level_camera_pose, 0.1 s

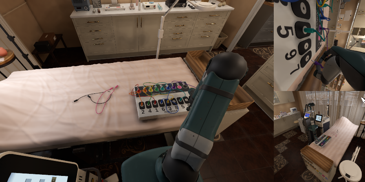R 452 700 562, 74 65 20, -27 0 96, 0, tips 19 37 106, 20 58 108, 7 45 62. Base. Head -12 49. Camera 798, 0 75 66, 100 0 0
R613675391574565520473500596000t500500500i500500500m500500500 B500500500 E500500

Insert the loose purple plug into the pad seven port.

R613679391574564521473500596000t501509496i501490494
